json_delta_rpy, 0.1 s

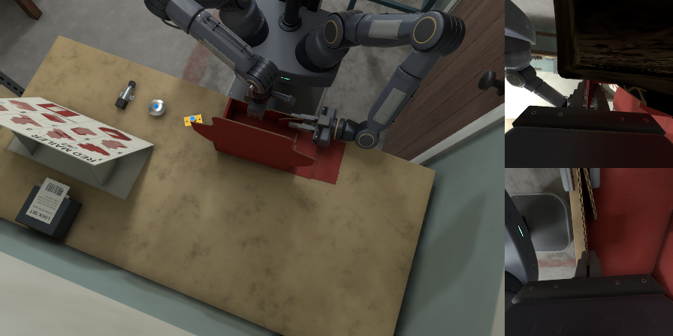R 403 39 34, 0 0 -100, 100 7 0, 3. L 396 151 44, 8 -98 -21, 100 8 0, 18. Base. Camera 836 177 1049, -24 -9 -97, -36 93 1

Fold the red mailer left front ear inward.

{"right": {"grip": 0.00}, "left": {"grip": 0.10}}
